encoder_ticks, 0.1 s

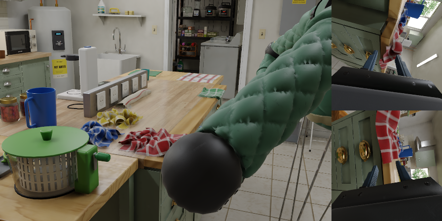R joints 48 65 -110 128 -65 -50 27, 513 -196 917, 83 51 -21, 18 11 98, 50. L joints 52 53 -114 128 -56 -58 19, 519 96 917, 83 -52 -21, 17 -11 98, 50. Torso joints 859. Base. Camera 255 1087 1400, 30 -91 -28, -95 -32 2
2591,2791,800,3508,1311,1484,2353,50,2635,2655,756,3505,1411,1391,2261,50,859,0,0,2048

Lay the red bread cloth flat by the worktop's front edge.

2591,2786,802,3504,1315,1484,2352,50,2646,2652,756,3509,1455,1399,2242,50,859,0,0,2048
